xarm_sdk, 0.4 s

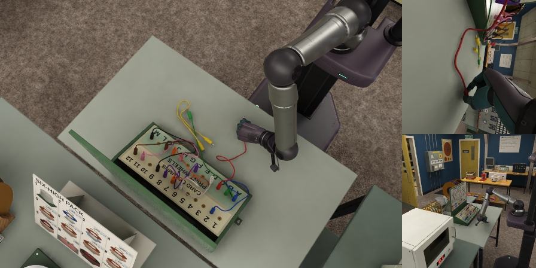R 420 -105 838, -58 -47 -66, 63 -78 0, 0, tips 15 38 124, 16 60 126, 7 44 65, -10 41 57, -22 41 52. Base. Camera 913 64 2192, -25 -20 -95, -60 80 -1
arm.set_servo_cartesian([419.6, -104.7, 837.7, -179.9, 48.8, 39.2])
arm.set_gripper_position(0)
arm.move_thumb(14.8, 37.7, 124.2)
arm.move_index(15.8, 59.7, 125.6)
arm.move_middle(6.6, 44.4, 64.8)
arm.move_ring(-9.6, 40.8, 57.2)
arm.move_little(-21.6, 40.8, 51.8)
base.move(0.0, 0.0, 0.0)

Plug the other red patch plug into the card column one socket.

arm.set_servo_cartesian([452.4, -75.1, 917.0, -184.4, 38.6, 30.2])
arm.set_gripper_position(2)
arm.move_thumb(15.8, 43.7, 122.2)
arm.move_index(16.8, 51.6, 123.6)
arm.move_middle(6.7, 45.4, 62.8)
arm.move_ring(-10.6, 42.7, 56.4)
arm.move_little(-21.4, 41.0, 51.1)
base.move(-0.1, 0.0, 0.0)
